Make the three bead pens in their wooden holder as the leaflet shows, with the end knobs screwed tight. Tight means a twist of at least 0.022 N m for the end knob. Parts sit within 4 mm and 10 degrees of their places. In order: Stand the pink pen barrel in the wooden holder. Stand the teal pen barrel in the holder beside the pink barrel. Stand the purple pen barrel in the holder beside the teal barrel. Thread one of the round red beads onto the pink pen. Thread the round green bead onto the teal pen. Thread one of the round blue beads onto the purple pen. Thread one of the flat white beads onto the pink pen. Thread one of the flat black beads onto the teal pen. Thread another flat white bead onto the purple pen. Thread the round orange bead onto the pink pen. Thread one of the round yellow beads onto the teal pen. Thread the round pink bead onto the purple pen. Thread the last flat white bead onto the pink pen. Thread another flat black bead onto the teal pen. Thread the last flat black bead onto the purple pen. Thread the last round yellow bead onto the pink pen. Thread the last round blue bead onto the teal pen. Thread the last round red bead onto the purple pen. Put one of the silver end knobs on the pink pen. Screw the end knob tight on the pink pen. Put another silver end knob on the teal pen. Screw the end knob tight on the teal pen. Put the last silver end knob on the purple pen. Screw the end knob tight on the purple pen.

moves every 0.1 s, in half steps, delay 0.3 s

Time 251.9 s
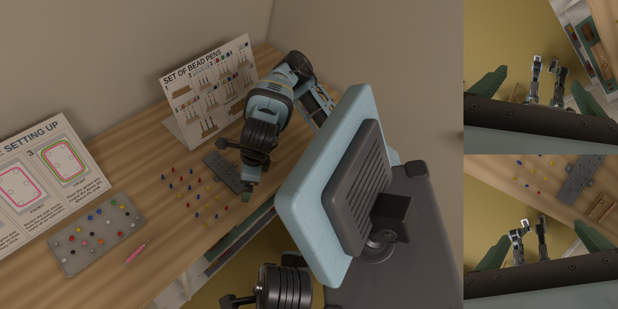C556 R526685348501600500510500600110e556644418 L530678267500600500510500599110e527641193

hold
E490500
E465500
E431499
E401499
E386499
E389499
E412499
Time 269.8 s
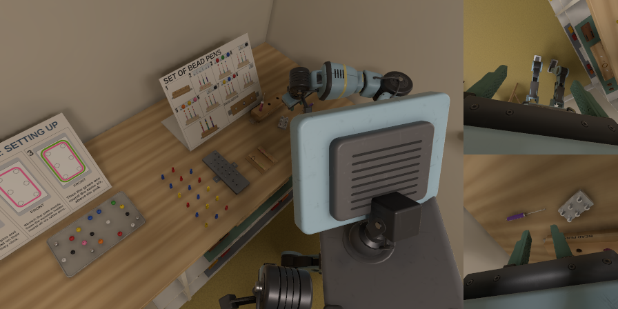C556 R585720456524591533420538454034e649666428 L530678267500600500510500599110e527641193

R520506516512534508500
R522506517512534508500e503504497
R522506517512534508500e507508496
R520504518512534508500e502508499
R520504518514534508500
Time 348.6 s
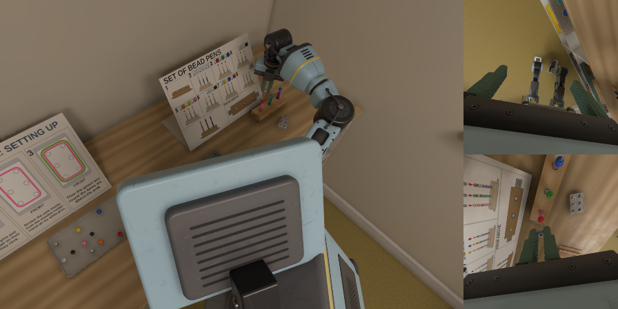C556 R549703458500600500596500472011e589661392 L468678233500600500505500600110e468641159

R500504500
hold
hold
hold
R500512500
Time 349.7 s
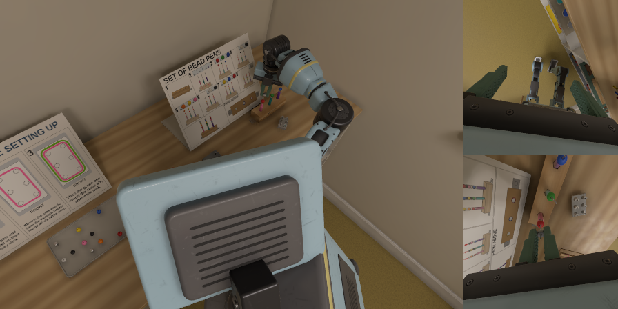C556 R549711458500600500596500472011e590664392 L468678234500600500505500600110e468641159

R500504500
hold
hold
hold
R500478500
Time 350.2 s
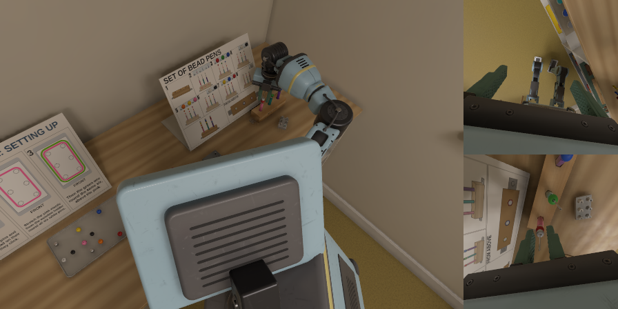C556 R549716458500600500596500472021e590665392 L468678234500600500505500600110e468641159

R498452499e495488503
R494432494e496484499
R483430482e496478499
R459460459500498500500e504486493
R436496438500496500500e509498492
R425514428e505506497
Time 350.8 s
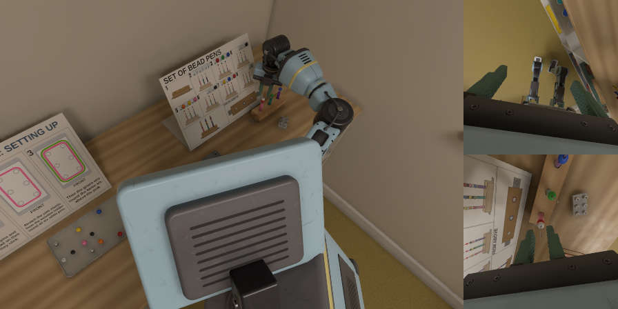C556 R549706457500600500596500472021e589663392 L468678234500600500505500600110e468641159

R424520426500498500500
R424520426500496500500
R424520426
R424520426497496501500e482506515
R424520426e476508519
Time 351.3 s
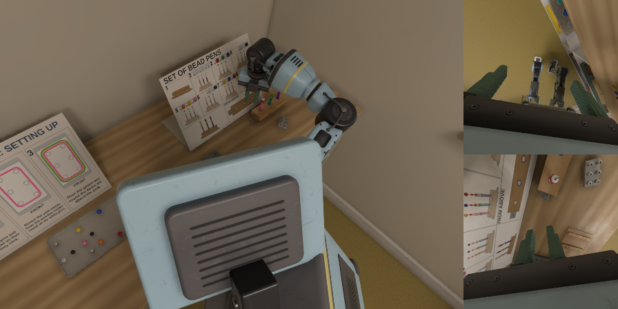C556 R532704441500600501597500474021e590661391 L468678234500600500505500600110e468641159

R423520427500498500500e471508524
R423520427500496500500
R426518426
R426518426499498502500
R424520426499496502500
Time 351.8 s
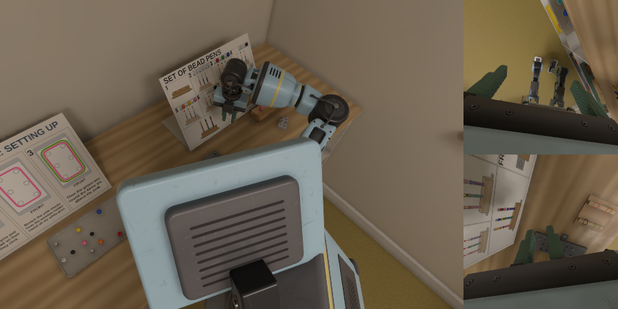C556 R512709421500600500597500477021e585662395 L468678234500600500505500600110e468641159

R424520426e425520536
R425520428498496499500
R425518428500496500500
R426518426
R426520426500498500500
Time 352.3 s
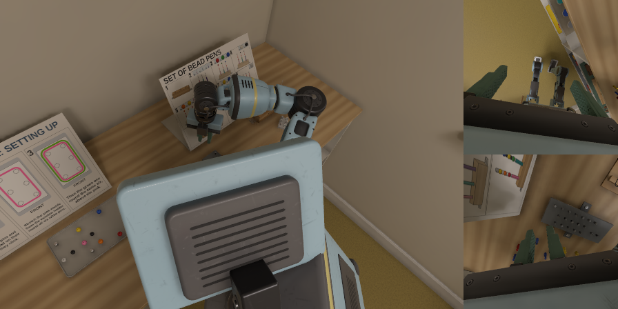C556 R489715398500600500598500481021e564666406 L468678233500600500505500600110e468641159

R423520427499496502500
R424520426499496502500
R426518426500496500500
R425520428
R426520426500496500500e391534478
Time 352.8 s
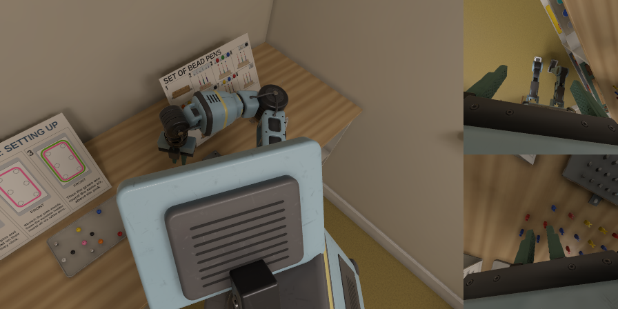C556 R469720378500600500599500484021e536674411 L468678234500600500505500600110e468641159

R426520426e393528468
R424518426499496502500e397526461
R425520428
R432520433499498502500
R440520440500498500500
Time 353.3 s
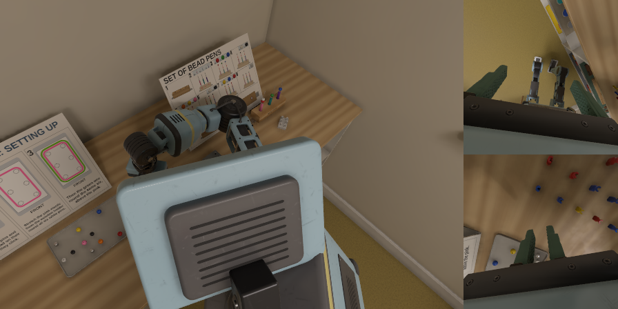C556 R451725360501600500599500486021e511682406 L468678234500600500505500600110e468641159

R455524457500498500500
R472524476
R489516490499498502500
hold
hold
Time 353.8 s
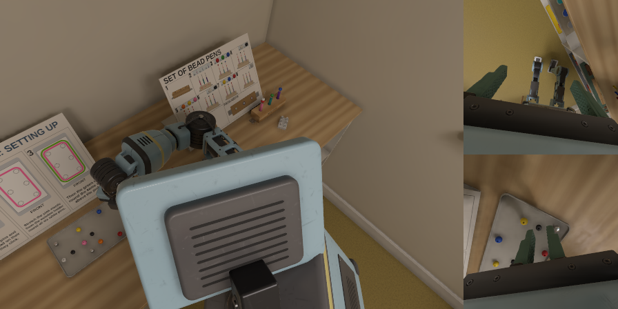C556 R433732342501600500599499489021e489689393 L468678233500600500505500600110e468641159

hold
R502516501
R506532502
R504534501
R502528501
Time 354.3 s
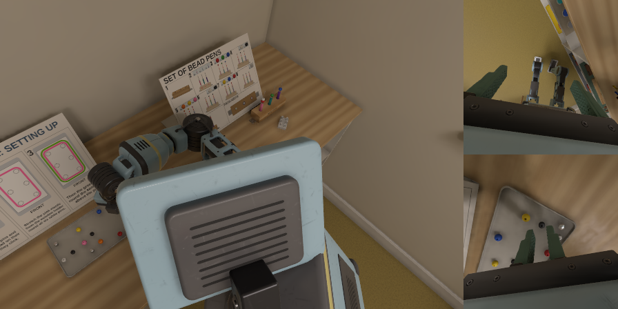C556 R432733341500600500599500490021e489689393 L468678233500600500505500600110e468641159

hold
R500504500
hold
R500500500500500500479
hold
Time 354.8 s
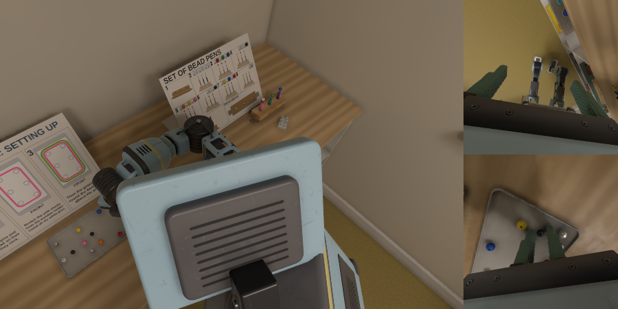C556 R433740341500600500599500490021e490692393 L468678233500600500505500600110e468641159

hold
hold
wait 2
R501478503
R508454507
R528444529500502500500
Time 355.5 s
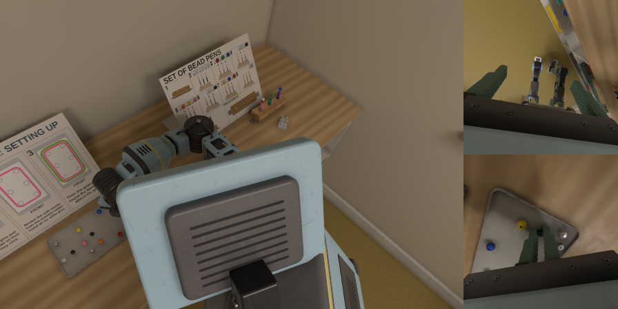C556 R433740341500600500599500490011e490692393 L468678233500600500505500600110e468641159

R552448552
R569462566500504500500
R577474573
R578480575501504498500
R578482575
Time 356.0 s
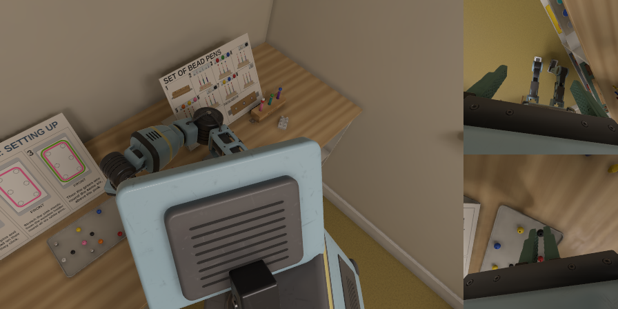C556 R441728349499600500599501488011e496687399 L468678233500600500505500600110e468641159

R578482575
R577480577500502500500
R577480577500504500500
R578480575
R578482575501504498500e613462490
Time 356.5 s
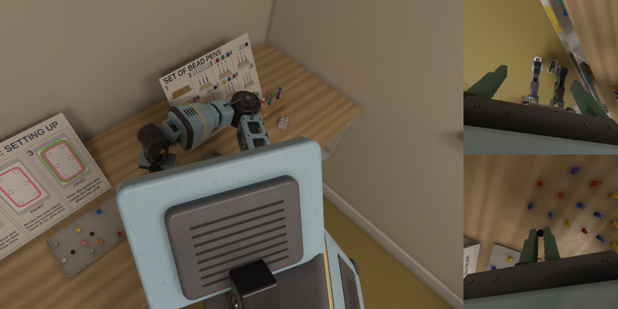C556 R462723370499600500599501486011e525679410 L468678234500600500505500600110e468641159

R578482575e608470482
R578480575498504499500e602472473
R578480575e593474468
R578482575500502500500e584480465
R575482576503504499500e575484464
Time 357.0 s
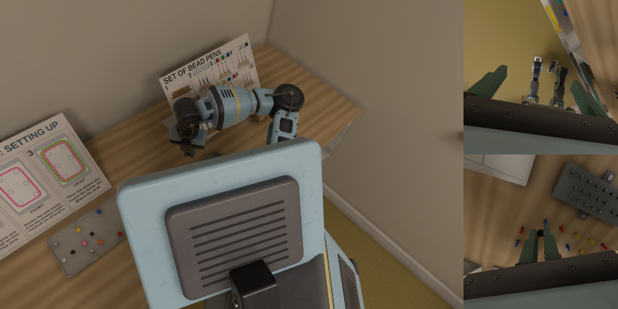C556 R483717391500600500598500483011e556667408 L468678234500600500505500600110e468641159

R578482575501504498500e567488464
R578480575e558492465
R578480575500502500500e549494468
R578482575500504500500e539494471
R578480575503504499500e532496475
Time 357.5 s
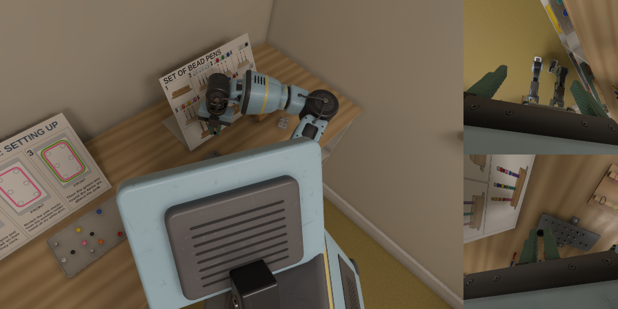C556 R506712414500600499598500480011e582662397 L468678233500600500505500600110e468641159

R578480575503504499500e526498479
R577482577e518498485
R578482575500502500500e509498492
R576482574501504498500
R576480574501504498500
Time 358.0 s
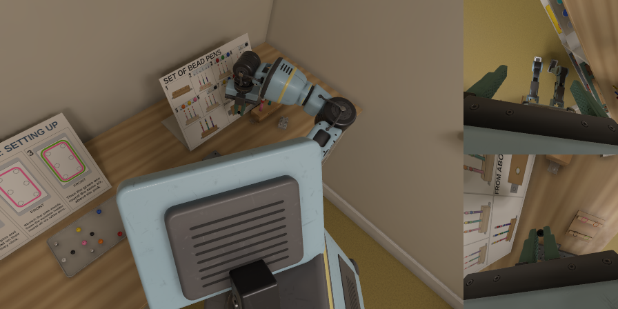C556 R526707433499600500597501477011e590661391 L468678233500600500505500600110e468641159

R576480574
R576482574502502501500
R571486571503504499500
R563492564e473500523
R543506546501502498500
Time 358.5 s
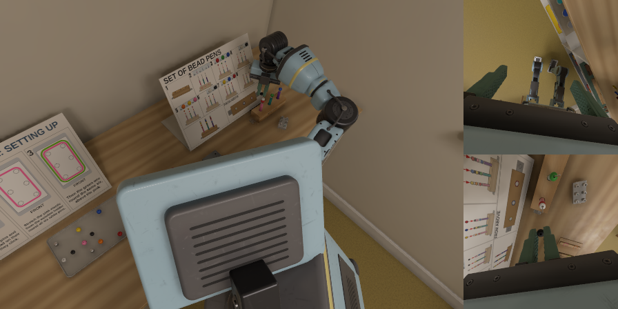C556 R547701453499600499597500474011e591660390 L468678233500600500505500600110e468641159

R525518527
R509514511
hold
hold
hold
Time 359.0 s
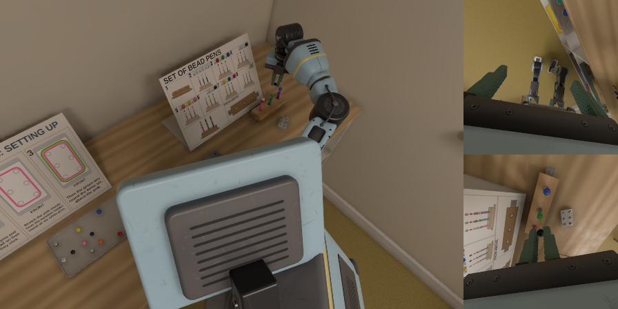C556 R560702466500600500596500472011e586660394 L468678234500600500505500600110e468641159

R499502502
R501506503
R501508503
R500508500
R500508500
R500506500
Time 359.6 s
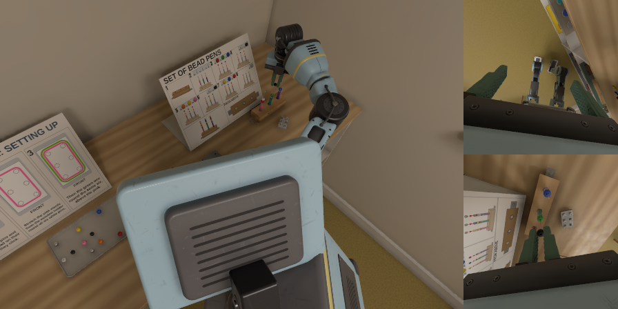C556 R560703466500600500596500472011e585660394 L468678233500600500505500600110e468641159

R500504500
hold
hold
hold
hold
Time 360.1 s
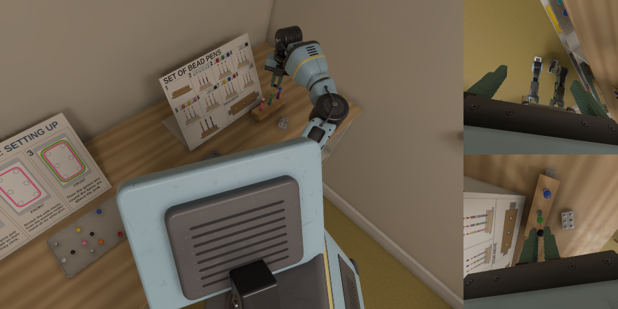C556 R560705467500600500596500472011e586661394 L468678234500600500505500600110e468641159

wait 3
R500514500
R499528502
R499538504
R497540501
R497534501
R499524502500500500510
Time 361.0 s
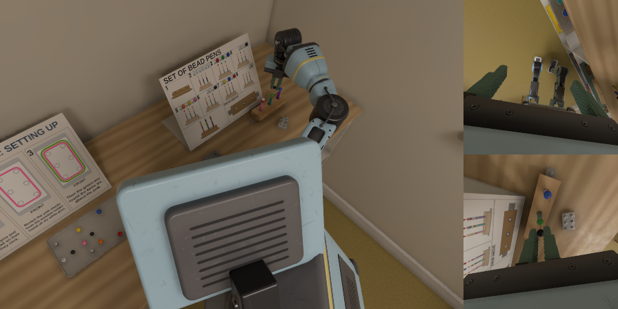C556 R560708467500600500596500472011e586662394 L468678233500600500505500600110e468641159

R500514500
R500504500
hold
hold
hold
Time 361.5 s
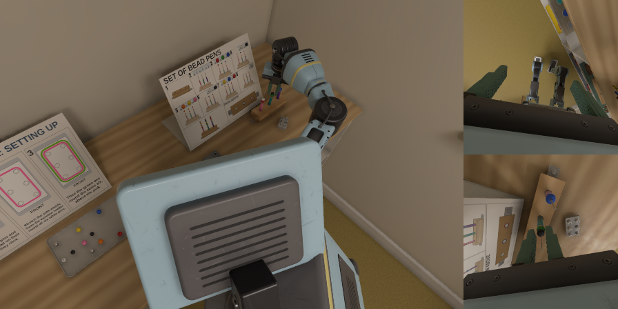C556 R559715467500600500596500472021e586665395 L468678234500600500505500600110e468641159

R500476500e501500498
R499450497
R492432491
R479430480500502500500
R453458457500504500500
R431494434500506500500
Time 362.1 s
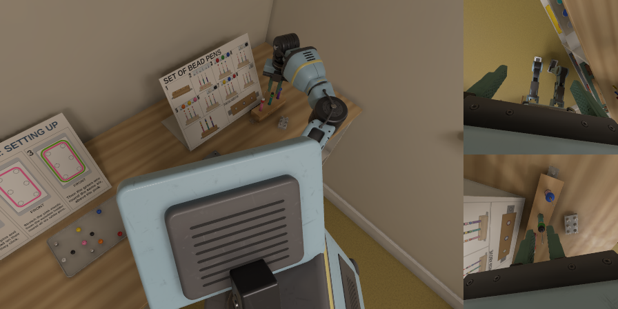C556 R559710467500600500596500472021e586664395 L468678234500600500505500600110e468641159

R422512425500508500500e522508484
R423514423499508502500
R421514422499508502500
R421516422497508501500
R420516424498506499500e494504506
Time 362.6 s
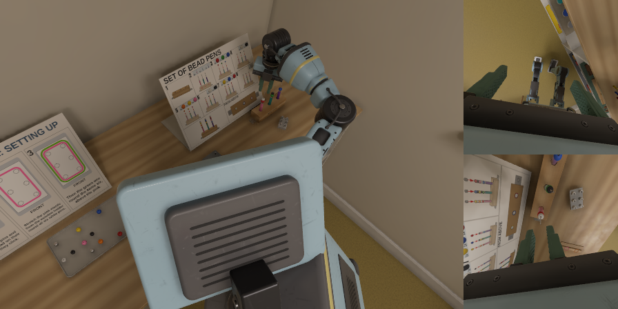C556 R543702452500600501595500467021e591660390 L468679233500600500505500600110e468641159

R420516424498506499500e487506513
R420516424499508502500e482504515
R420514424499508502500e475500519
R421514422499506502500e466502524
R421514422497506501500e456502529
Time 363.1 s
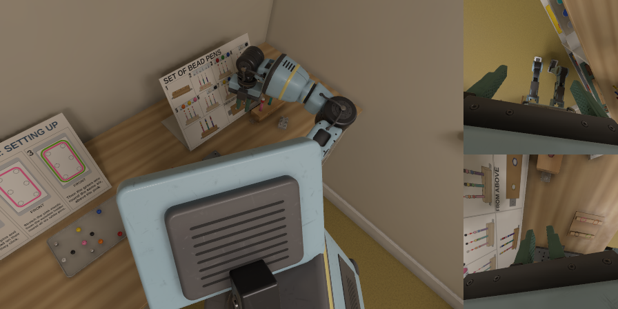C556 R524706433501600500592499462021e589660391 L468678234500600500505500600110e468641159

R420514424498506499500e449504533
R422514425500508500500e442510535
R422514425499508502500
R420514424499506502500
R420514424500506500500
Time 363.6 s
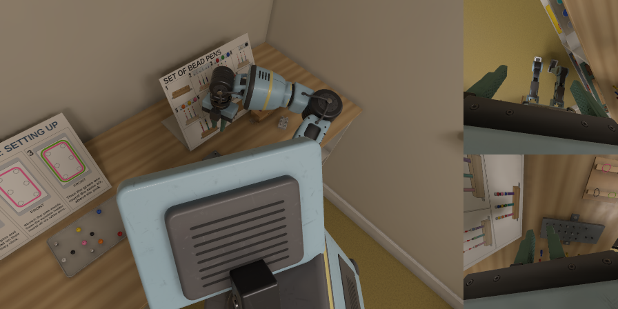C556 R503710412500600500590500456021e579661399 L468679233500600500505500600110e468641159

R422514425500508500500
R422516425500508500500
R422514425499506502500
R420514424499506502500
R422514425500508500500
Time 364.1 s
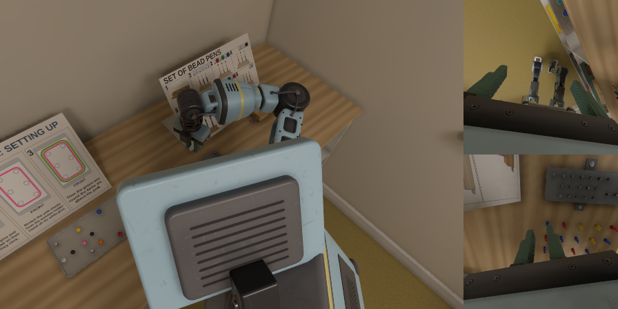C556 R482714391500600500586500450021e557665408 L468678234500600500505500600110e468641159

R423514423498508499500
R423514423500506500500e386540480
R422514425499506502500
R420514424499506502500
R422516425500508500500
